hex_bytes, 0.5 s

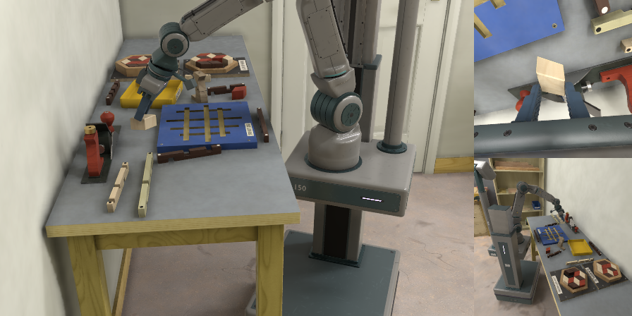R -262 544 1362, -45 89 8, -18 0 -98, 34. Base. Camera 648, -1 45 89, 100 2 0

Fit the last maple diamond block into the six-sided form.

78421964A9DD7F9BACB8B800800800
